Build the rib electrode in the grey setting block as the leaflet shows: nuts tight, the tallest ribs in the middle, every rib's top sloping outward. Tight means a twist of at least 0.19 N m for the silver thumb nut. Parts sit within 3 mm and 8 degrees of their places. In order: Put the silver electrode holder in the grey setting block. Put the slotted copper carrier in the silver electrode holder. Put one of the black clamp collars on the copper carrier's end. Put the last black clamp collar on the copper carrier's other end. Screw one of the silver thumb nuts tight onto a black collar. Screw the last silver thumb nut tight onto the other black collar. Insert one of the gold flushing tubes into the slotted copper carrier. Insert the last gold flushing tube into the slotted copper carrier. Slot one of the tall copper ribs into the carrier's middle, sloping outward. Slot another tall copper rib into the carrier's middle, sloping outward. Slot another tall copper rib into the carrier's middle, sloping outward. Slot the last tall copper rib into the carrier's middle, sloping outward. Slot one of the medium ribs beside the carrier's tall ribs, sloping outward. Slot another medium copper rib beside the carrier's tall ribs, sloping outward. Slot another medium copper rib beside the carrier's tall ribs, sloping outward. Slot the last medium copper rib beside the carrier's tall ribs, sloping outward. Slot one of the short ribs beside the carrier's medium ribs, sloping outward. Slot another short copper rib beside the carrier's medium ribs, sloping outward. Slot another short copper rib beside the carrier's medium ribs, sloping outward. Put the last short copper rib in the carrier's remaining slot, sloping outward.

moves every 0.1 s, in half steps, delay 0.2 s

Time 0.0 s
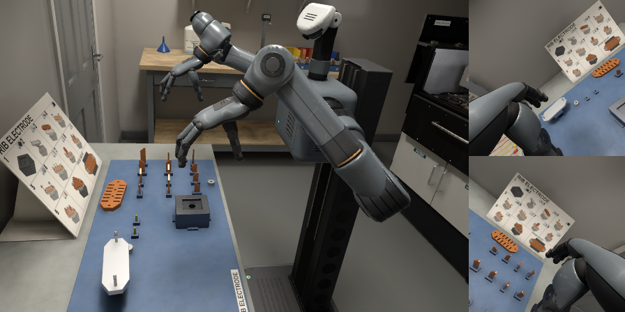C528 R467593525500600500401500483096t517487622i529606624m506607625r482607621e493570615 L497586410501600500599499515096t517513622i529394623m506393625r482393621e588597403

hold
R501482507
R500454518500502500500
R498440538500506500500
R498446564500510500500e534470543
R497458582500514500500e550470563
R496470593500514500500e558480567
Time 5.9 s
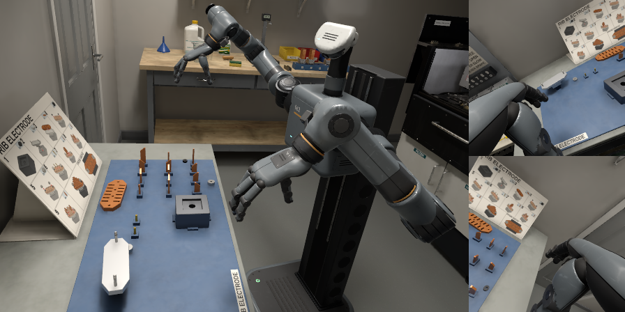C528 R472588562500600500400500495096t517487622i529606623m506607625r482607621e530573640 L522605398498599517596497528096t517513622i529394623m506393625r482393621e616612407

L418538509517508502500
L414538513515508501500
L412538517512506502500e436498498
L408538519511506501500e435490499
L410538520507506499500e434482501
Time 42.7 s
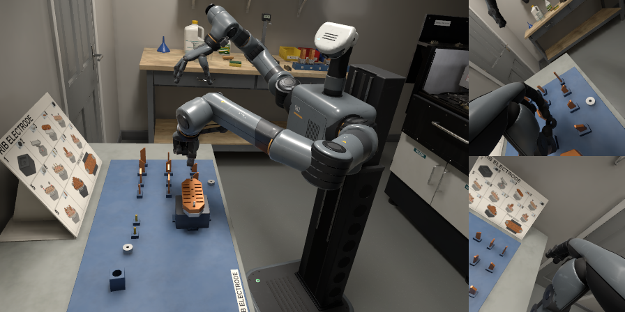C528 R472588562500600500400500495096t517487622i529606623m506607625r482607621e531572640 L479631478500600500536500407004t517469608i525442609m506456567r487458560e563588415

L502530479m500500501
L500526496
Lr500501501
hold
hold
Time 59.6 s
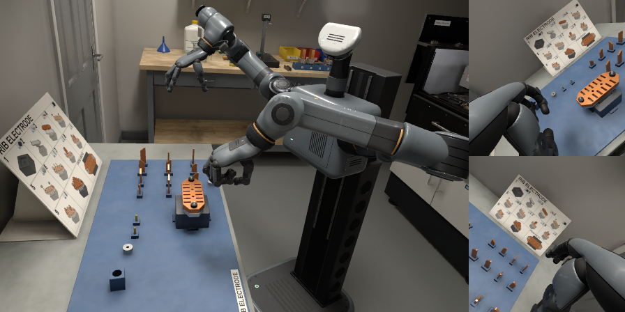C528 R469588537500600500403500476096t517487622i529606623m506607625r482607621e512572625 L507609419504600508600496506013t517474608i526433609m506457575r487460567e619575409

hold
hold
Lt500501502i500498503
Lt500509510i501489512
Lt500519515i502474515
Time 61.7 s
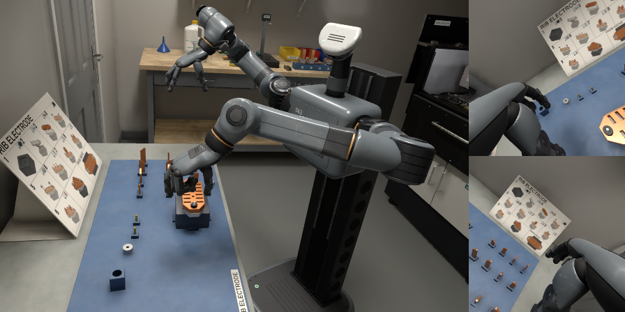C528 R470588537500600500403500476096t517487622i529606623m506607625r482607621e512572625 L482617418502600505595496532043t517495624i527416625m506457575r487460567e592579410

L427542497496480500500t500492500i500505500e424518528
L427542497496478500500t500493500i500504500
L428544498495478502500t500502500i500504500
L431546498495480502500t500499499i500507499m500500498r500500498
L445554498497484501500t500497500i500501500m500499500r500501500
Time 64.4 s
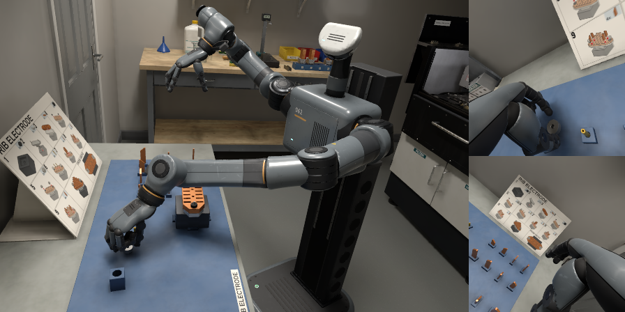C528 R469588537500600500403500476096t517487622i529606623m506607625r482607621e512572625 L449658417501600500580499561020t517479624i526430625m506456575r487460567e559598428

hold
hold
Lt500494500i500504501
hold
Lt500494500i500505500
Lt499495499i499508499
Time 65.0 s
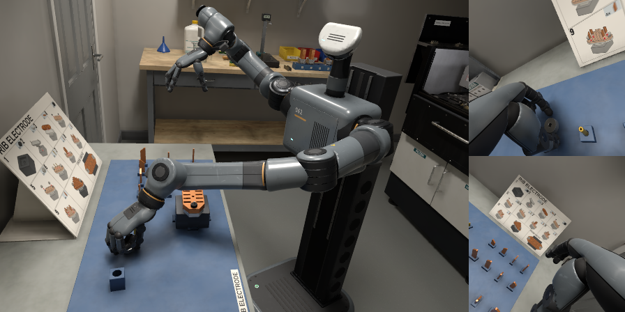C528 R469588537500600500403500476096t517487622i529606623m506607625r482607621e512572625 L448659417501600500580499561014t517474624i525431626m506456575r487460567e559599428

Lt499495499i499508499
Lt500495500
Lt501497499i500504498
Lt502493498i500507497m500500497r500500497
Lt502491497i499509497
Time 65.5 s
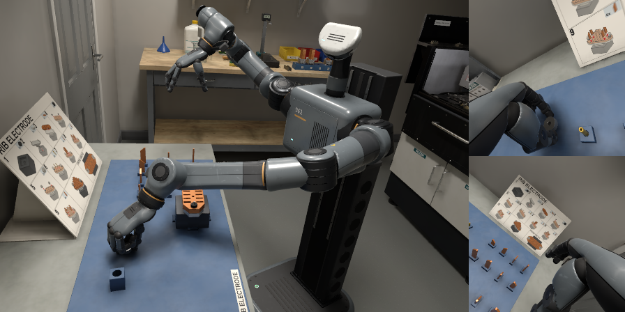C528 R469588537500600500403500476096t517487622i529606623m506607625r482607621e512572625 L448659417501600500580499561009t516472624i525436625m506456575r487460567e559599428

Lm500500497r500500497
L500494500m500500497r500500497
L500482500m500500497r500500497
L500474500m500500497r500500497
L500474500
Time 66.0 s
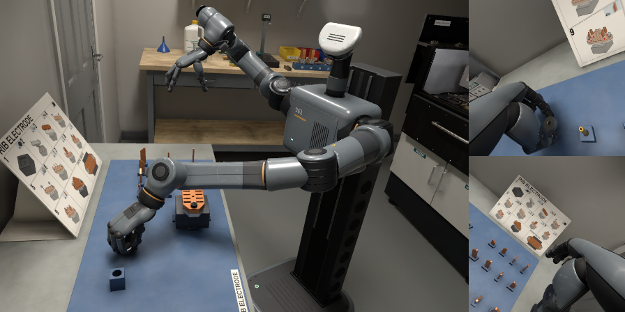C528 R469588537500600500403500476096t517487622i529606623m506607625r482607621e512572625 L448657417501600500580499561008t517471623i525436625m506456570r487460562e559598428

L502480501m500500497r500500497
hold
hold
Lm500500497r500499499
hold
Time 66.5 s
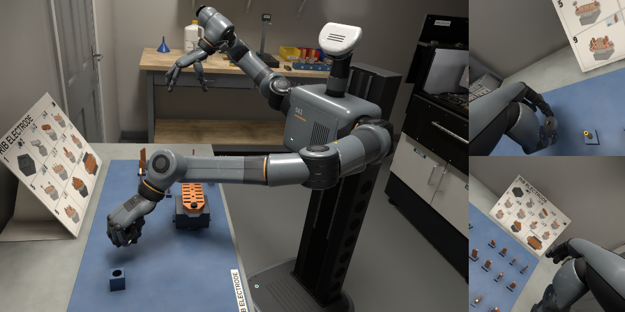C528 R469588537500600500403500476096t517487622i529606623m506607625r482607621e512572625 L449653417501600500580499561008t517471623i525436625m506456566r487460558e559596427

L505482503500494500500
L514450507500486500500m500499499r500499499
L526430516499474502500e515456490
L542434527500460500500
L553446533500452500500
L556458534500448500500
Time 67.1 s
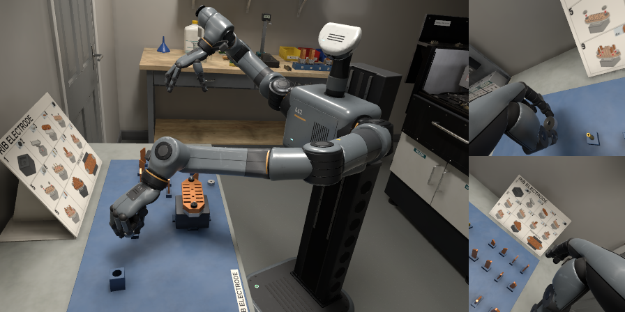C528 R469588537500600500403500476096t517487622i529606623m506607625r482607621e512572625 L453643419500600499570500572009t517471623i525436625m506455563r487458557e562589425

L556468534501446498500
L556474534501446498500
L556478534499446497500e492480511
L556476534499446497500
L556476536501446498500e490476515
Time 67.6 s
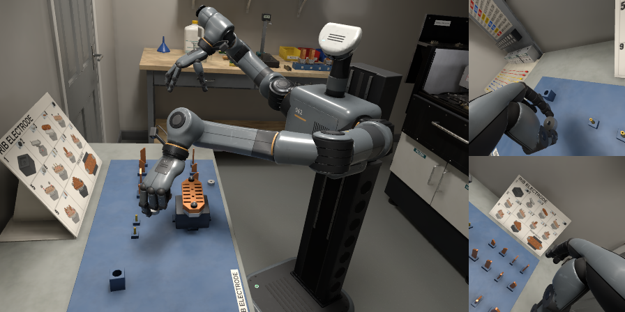C528 R469588537500600500403500476096t517487622i529606623m506607625r482607621e512572625 L468633428500600500528500596009t517471623i525436625m506455563r487458557e563583425

L556476536501446498500e492460519
L556478536501446498500e493452521
L556480534499446497500e497450523
L546496529500456496500e497458523
L526522518502472496500e495474518
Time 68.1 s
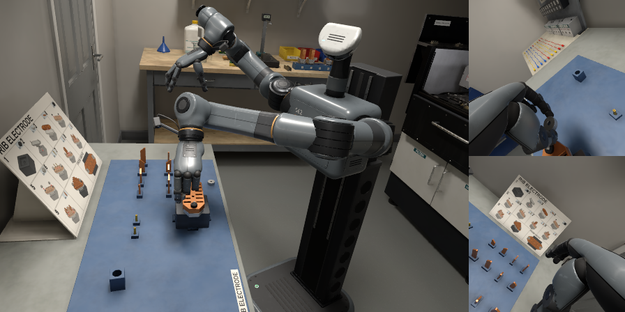C528 R469588537500600500403500476096t517487622i529606623m506607625r482607621e512572625 L483627437500600500479500598009t517471623i525436625m506455563r487458557e562573429

L511532508e497488510
L504518500501496498500
L503504499
hold
hold
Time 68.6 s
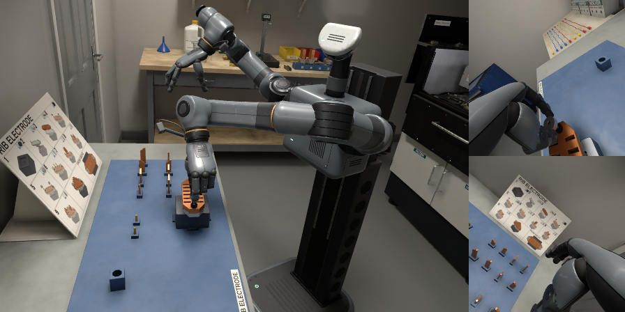C528 R469588537500600500403500476096t517487622i529606623m506607625r482607621e512572625 L488631440501600500462501592009t517471623i525436625m506455563r487458557e562570431

hold
L500502500
L500504500
L500506500e499490506
L500508500e500484509
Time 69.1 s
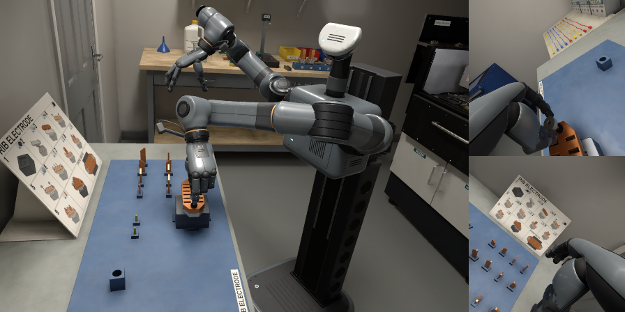C528 R469588537500600500403500476096t517487622i529606623m506607625r482607621e512572625 L488631441502600500462501592009t517471623i525436625m506455563r487458557e562570431

L500508500e498488508
L500508500e499490506
L500508500e499490506
L500504500
hold
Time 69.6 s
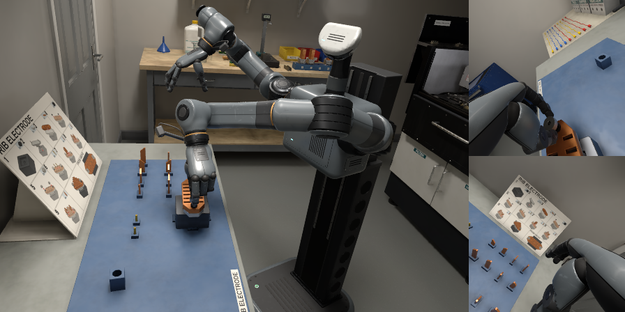C528 R469588537500600500403500476096t517487622i529606623m506607625r482607621e512572625 L488633440502600500461501592009t516471623i525436625m506455563r487458557e561566434

hold
L500502496500548500500i499510497r500499500e531470489
L500502491502596501500t502491498
L502500492502614501500
L499500493502614501500
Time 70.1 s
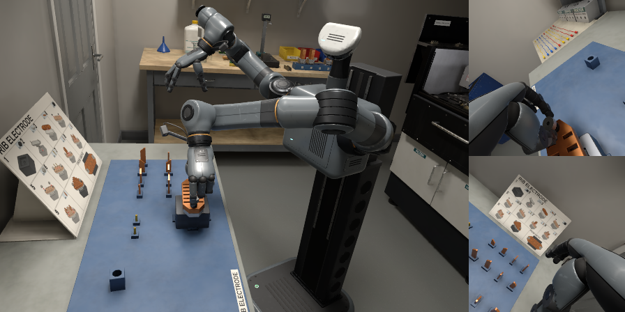C528 R469589537500600499403500476096t517487622i529606623m506607625r482607621e512572625 L488634440502600500495500600009t516472623i525437625m506455563r486457557e568562430

L497500494500614500500
L496500495500614500500e586516448
L496500498502614501500
L496500498502612501500e569518468
L496500498503600504500
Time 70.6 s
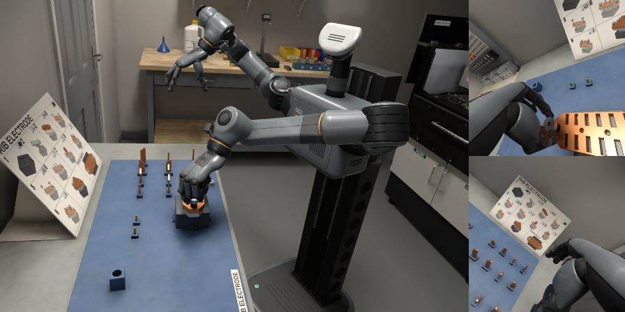C528 R470588537500600499403500476096t517487622i529606623m506607625r482607621e512572625 L487634439502600499590498544009t517472623i525437625m506455563r486457557e590565416

L496500498503588504500
L496500500502580501500
R499500502 L495500502502578501500
L495500502502578501500e481552485
L495500502501582498500e466584482
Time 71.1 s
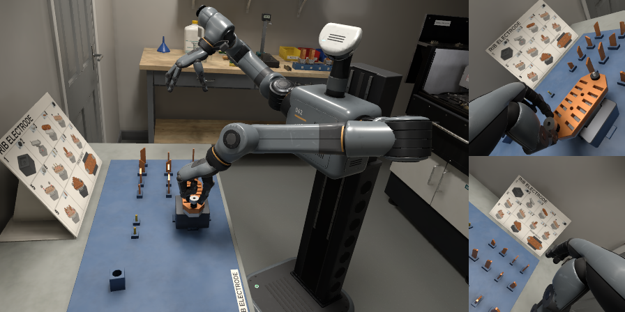C528 R470588537500600500403500476096t517487622i529606623m506607625r482607621e512572625 L487634440501600499596499472009t517472623i525438625m506455563r486457557e596569412

L496500503501594498500e447588493
L498500504503606499500
L498500504503612499500
L499498506503614499500
L501500507502614496500e393510566
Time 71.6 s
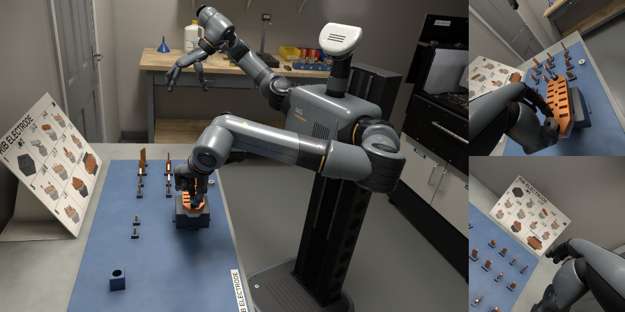C528 R470588537500600500403500476096t517487622i529606623m506607625r482607621e512572625 L486634440500600499538499407009t518472623i525438625m506455563r486457557e580587413

L502498505502604496500
L503498504501564498500
L501498503501524498500
hold
hold
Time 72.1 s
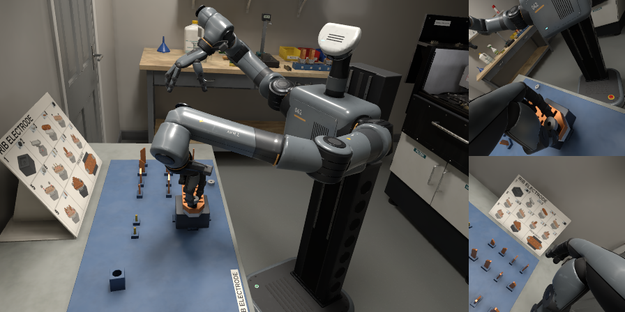C528 R469588537500600500403500476096t517487622i529606623m506607625r482607621e512572625 L486633441500600500468500405010t518472623i525438625m506455563r486457557e562589425

Lt500492498i500506498
L501498503500498500500t500498500i500502500
R500500500 L501498503500496500500t500501500i500499500
L501500503500486500500t500501500i500499500e507492490
L498500499500448500500t500502500i500498500
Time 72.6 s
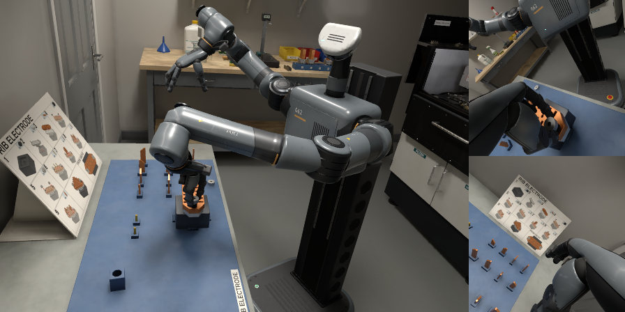C528 R469588537500600500403500476096t517487622i529606623m506607625r482607621e512572625 L487633441500600500470500405011t517474624i525437625m506455563r486457557e562589425

L497500496500408500500i500497500
L501500494500386500500t501503500i501496500e603480437
L503500495500384500500
L502498496502388501500t500501500i500497500m500501503r500501502
L501498498501394503500m500501507r500502506e580450481
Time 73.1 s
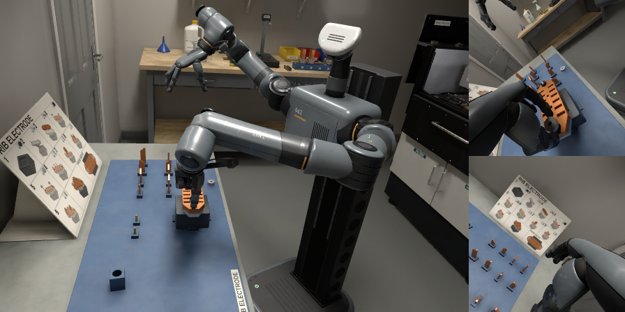C528 R470588536500600500403500476096t517487622i529606623m506607625r482607621e512573625 L486634440502600499547498412017t518477624i525433625m506455563r486457557e582585413

L501498498501402503500m500502507r500503507
L503498499501412503500i500499500m500500507r500501506e542452502
L504500497501416503500m500500505r500500504
L502500496499416502500r500500503e510472507
L503502499499414502500
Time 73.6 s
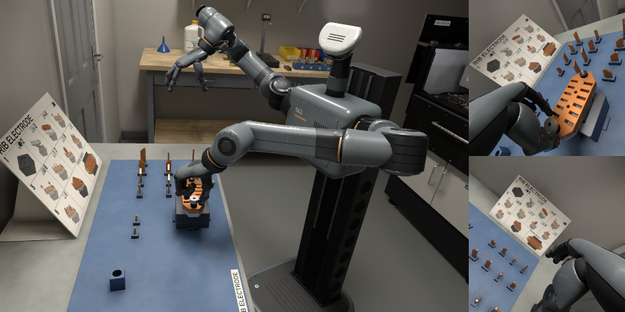C528 R469588537500600500403500476096t517487622i529606623m506607625r482607621e512572625 L487634440502600500598498481017t517477624i526431625m506457573r487459565e596573411

L502500501499410502500m500500501e477482513
L503500499498398499500
L503498499498388499500
L502498501497384501500e419484538
L502498501496382500500
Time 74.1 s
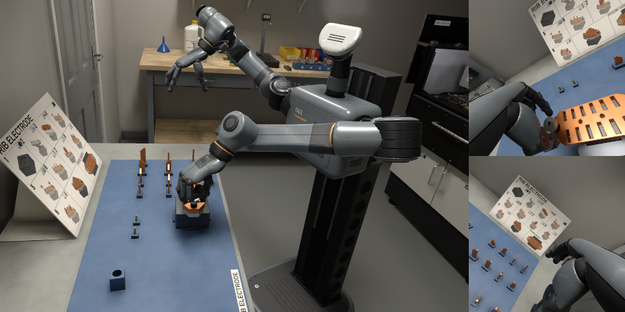C528 R469588537500600500403500476096t517487622i529606623m506607625r482607621e512573625 L488634439502600501576498565017t517477624i526430625m506457575r487460567e588569415

L504498502496382498500e406492559
L503498504499382497500
L503500504499384497500e417494571
L503500506497398496500e431478579
L502496505496440498500e461478556
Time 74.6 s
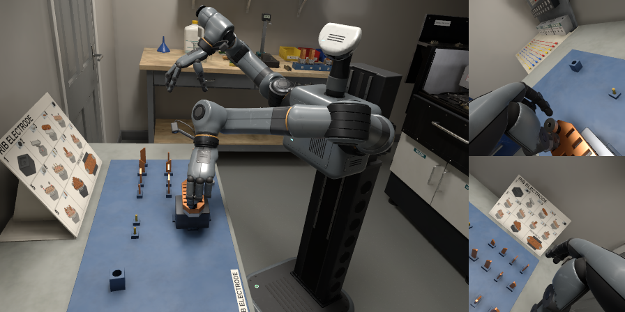C528 R469588537500600500403500476096t517487622i529606623m506607625r482607621e512572625 L488634440501600501469500595017t517477624i526430625m506457575r487460567e565567430

hold
hold
hold
hold
L498500499500502500500t500498500i500501500e501494503
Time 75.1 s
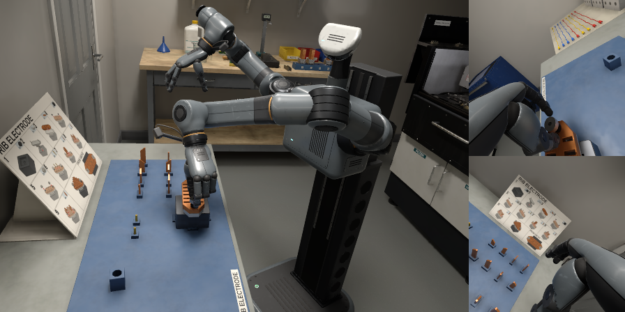C528 R470588537500600500403500476096t517487622i529606623m506607625r482607621e512573624 L489633440501600500453501588017t517477624i526430625m506457575r487460567e560564437

L498500499500506500500t500494500i500504500e502488505
L501500498500506500500i500504500e503486506
L501500498501506498500t499498500i499505500e503486506
L501500498501506498500t500500499i500505500
L501500498500514500500i500505500
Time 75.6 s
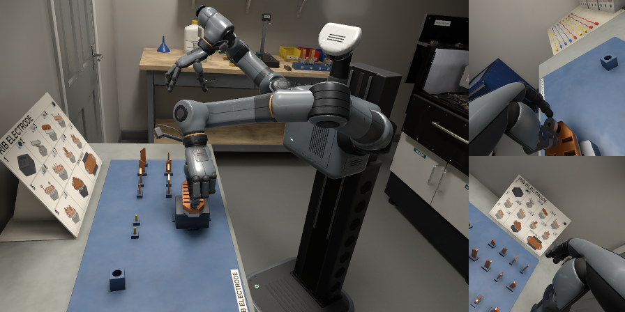C528 R469588537500600500403500476096t517487622i529606623m506607625r482607621e512572625 L488633440502600500457501590013t517475624i525435625m506457575r487460567e561561438

L500500496500550500500i500505500
L500500496502592501500t500497500i500501500
L499500497502612501500t500492499i500504498m500500499r500500499
L499498497502616501500t500488498i499508497m500500497r500500497
L499500497502616501500t500488497i499509497
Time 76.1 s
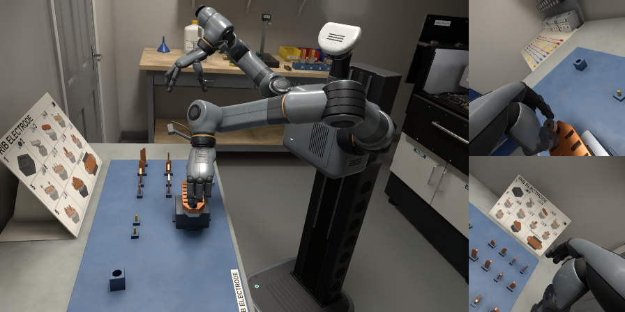C528 R469588537500600499403500476096t517487622i529606623m506607625r482607621e512572625 L488634439502600500514500599011t518475624i525438625m506457575r487460566e571559429

L497500496502616501500t500488497m500500497r500500497e591516444
L497500496501616503500m500500497r500500497
L499500497501614503500m500500497r500500497e571520465
L497498496502600501500i499509497m500500497r500500497
L497500496502584501500
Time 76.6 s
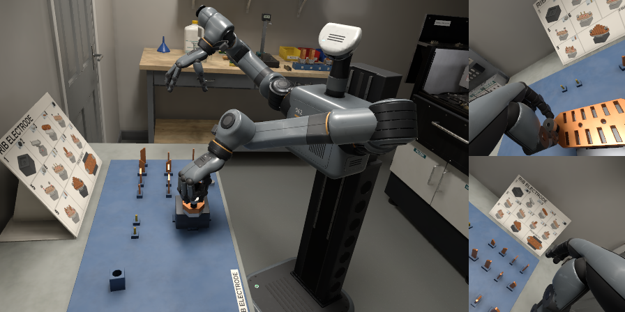C528 R470588537500600500403500476096t517487622i529606623m506607625r482607621e512572625 L487634440502600499596498526009t517473623i525439625m506457569r487460561e592563416

L497498496502578501500m500500497r500499497
L497498496502576501500e500530487
L495500497502576501500e486560479
L495500497502580501500m500499498r500499499e475582478
L496500498502590501500e456596486
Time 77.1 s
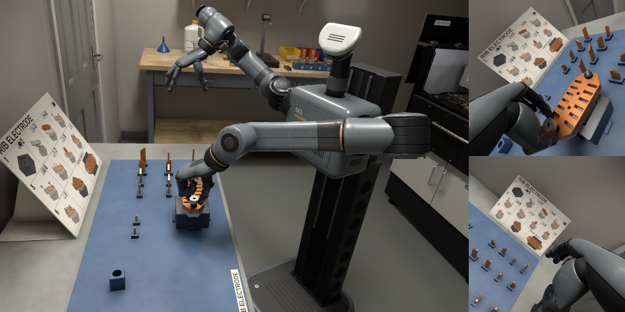C528 R470588537500600499403500476096t517487622i529606623m506607625r482607621e512572625 L487634440501600499592498462009t517473623i525439625m506456566r487459558e594571412

L496500500501604498500
R497500501 L496500500503612499500
L496500503503614499500
L498500504503616499500e390516562
L497500505501612498500
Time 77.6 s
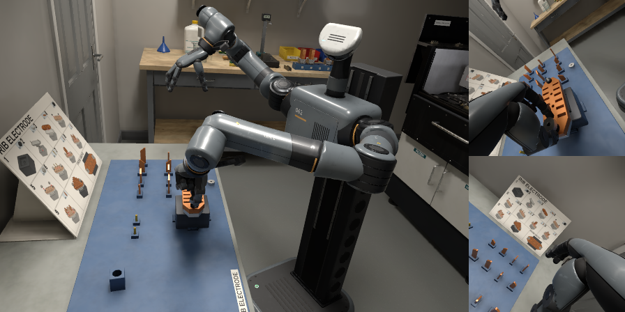C528 R470588537500600500403500476096t517487622i529606623m506607625r482607621e512572625 L487634441500600499522499403009t518473623i525438625m506455564r487458557e576589415

L497498505501574498500
L497498505501530498500
hold
hold
L499500502
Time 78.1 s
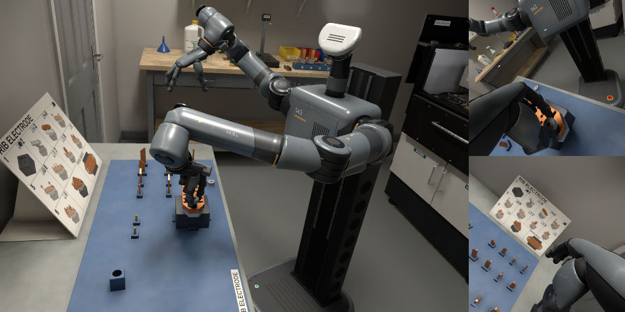C528 R470588537500600500403500476096t517487622i529606623m506607625r482607621e512573625 L487634441501600501468501405009t518473623i525438625m506455564r487458557e562590425

hold
Lt499491498m500499499r500499499
hold
Li499509497m500500499
Lt501496499i500504499
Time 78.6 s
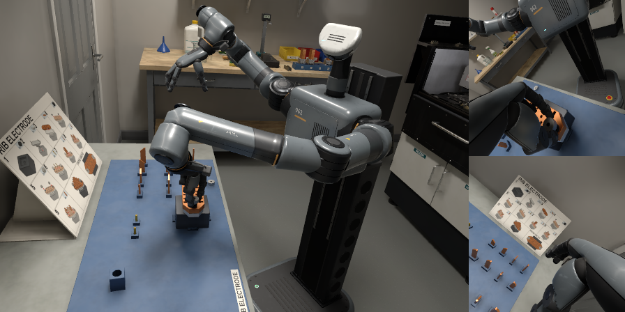C528 R470588537500600500403500476096t517487622i529606623m506607625r482607621e512573625 L487634441501600500468501405010t516473623i525438625m506455564r486457557e562590425

L495498504500498500500t501500500i500499500m500501501r500501501
L495498504500496500500t501501500
L496500503500494500500t500502500i500498500
L497500501500462500500t499502500i500498500
L496500498500416500500t499504500i500497500
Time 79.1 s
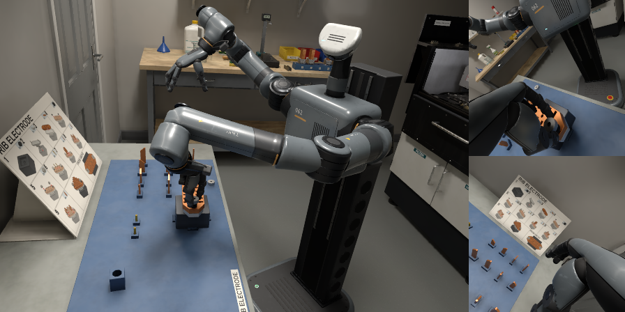C528 R469588537500600500403500476096t517487622i529606623m506607625r482607621e512573625 L486634441501600500474500404013t517475623i525436625m506456564r487458557e562590425

L500498496500390500500t500503500e601486433
R504498497 L504498493499384502500t500502500i500496500m500500502r500501502
L503498495501386503500t500499500m500500506r500501505e601464458
L501500498502392501500m500500506r500502506
L500500500502400501500t500499500m500500506r500501506e566448490
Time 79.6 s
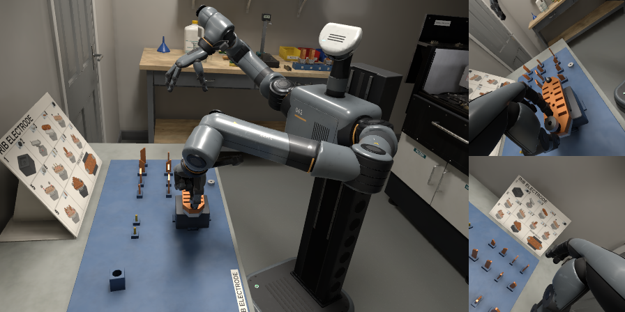C528 R470588537500600500403500476096t517487622i529606623m506607625r482607621e512573625 L486634440501600499559498419018t517478623i525431625m506456567r487459559e585585411

L500500500501408503500m500500505r500500504
L503498499501414503500r500500503
L503500499501414503500e518470505
L503500499499412502500m500500501
L503500499497410501500e481482510
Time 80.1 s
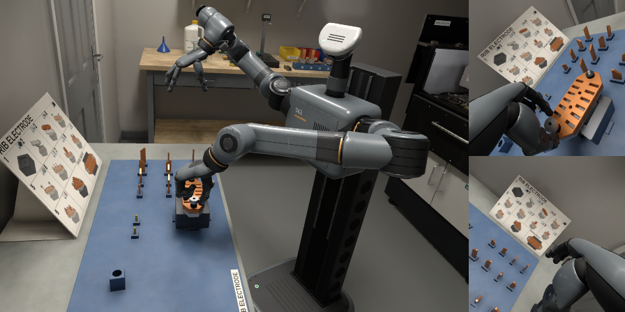C528 R469588537500600500403500476096t517487622i529606623m506607625r482607621e512573625 L487634439502600500600498492017t517477623i526431625m506456574r487460566e596574410

L503500499500400500500
L502498501499388502500e437484525
L502498501497384501500
R499500502 L501500503496384498500e407488548
L503500504499382497500
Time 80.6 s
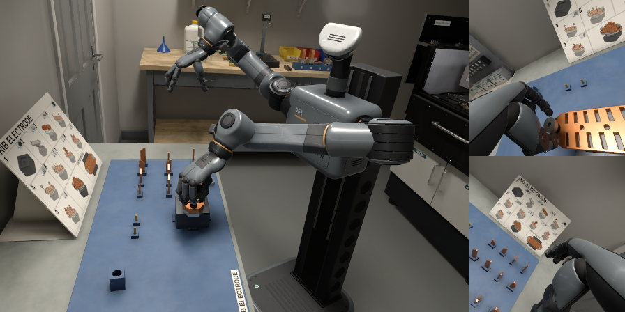C528 R469588537500600500403500476096t517487622i529606623m506607625r482607621e512572625 L487634439501600501564499577017t517477623i526431625m506456575r487460566e584570416

L503498504498382499500e409500561
R501500498 L504500505497382496500e416478578
L504500505497392496500e428456593
L502496505498432499500e457464568
L501496503498474499500
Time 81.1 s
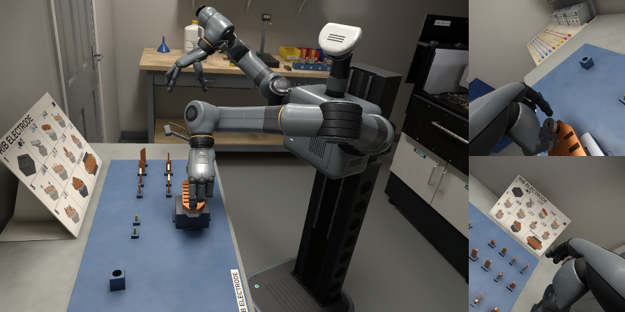C528 R469588537500600500403500476096t517487622i529606623m506607625r482607621e512573625 L488634440501600500463500593017t517477623i526431625m506456575r487460566e562565434

L503498499
hold
hold
hold
L499500502500504500500t500495500i500505500e501494503
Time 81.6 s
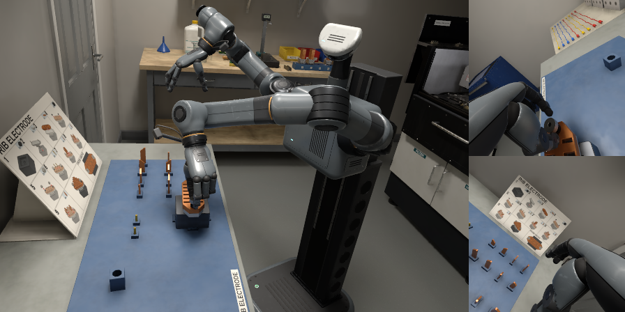C528 R469588537500600500403500476096t517487622i529606623m506607625r482607621e512573625 L488634440501600500453501588017t517477623i526431625m506456575r487460566e560564437

L500500500500506500500e502488505
R502498501 L500500500500506500500i500506500e502486508
L500500500500506500500t500501500i500506500e502486508
R500500500 L501500498500506500500i500506500
L501498498500514500500t500497500i500503499
